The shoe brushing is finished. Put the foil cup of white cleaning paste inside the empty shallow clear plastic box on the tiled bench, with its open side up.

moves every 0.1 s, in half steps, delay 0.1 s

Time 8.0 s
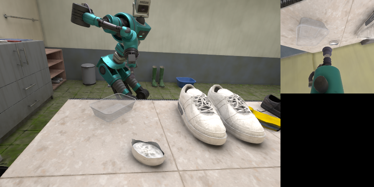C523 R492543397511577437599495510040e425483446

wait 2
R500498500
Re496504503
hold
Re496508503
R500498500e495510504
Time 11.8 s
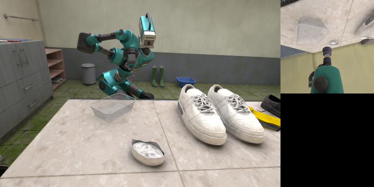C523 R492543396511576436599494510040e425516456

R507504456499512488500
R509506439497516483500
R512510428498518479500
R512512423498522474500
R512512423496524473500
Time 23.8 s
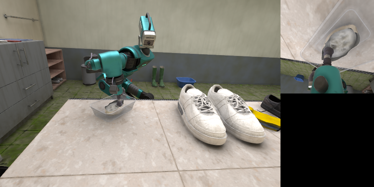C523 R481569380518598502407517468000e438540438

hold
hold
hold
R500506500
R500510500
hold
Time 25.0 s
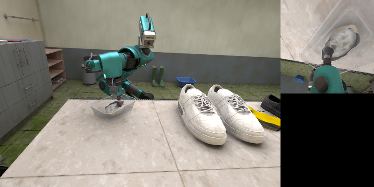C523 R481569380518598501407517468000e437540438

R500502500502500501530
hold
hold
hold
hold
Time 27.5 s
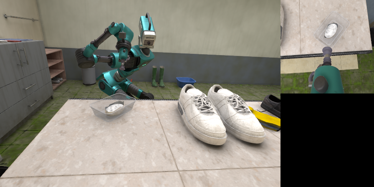C523 R480536403502577436403485480040e422535451

hold
hold
hold
hold
hold
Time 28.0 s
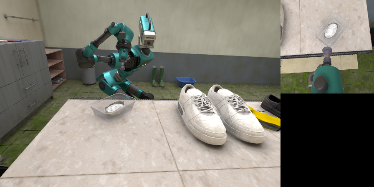C523 R480536403502577436403485480040e422535451

hold
hold
hold
hold
hold
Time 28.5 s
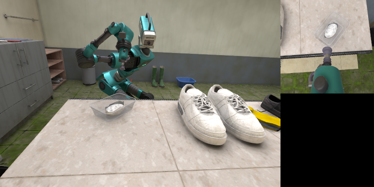C523 R480536403502577436403485480040e422535451

done
